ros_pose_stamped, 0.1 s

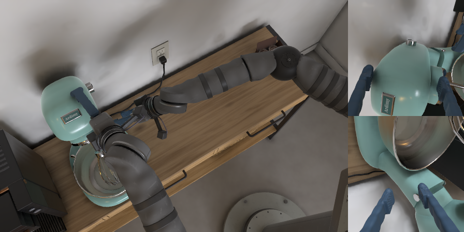R 832 -49 253, 69 26 -68, 19 84 51, 48. L 850 32 467, 73 -39 -56, -45 34 -83, 124. Camera 513 258 1255, 14 -36 -92, -93 -38 1
right_pose: {position: {x: 0.8319, y: -0.0486, z: 0.2529}, orientation: {x: 0.186, y: 0.897, z: 0.214, w: 0.340}}
right_gripper: {position: 0.0480}
left_pose: {position: {x: 0.8497, y: 0.0320, z: 0.4675}, orientation: {x: -0.421, y: 0.775, z: -0.393, w: 0.259}}
left_gripper: {position: 0.1240}

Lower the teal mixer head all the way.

right_pose: {position: {x: 0.8476, y: -0.0610, z: 0.2670}, orientation: {x: 0.157, y: 0.881, z: 0.235, w: 0.378}}
left_pose: {position: {x: 0.8255, y: 0.0500, z: 0.4505}, orientation: {x: -0.399, y: 0.750, z: -0.456, w: 0.266}}
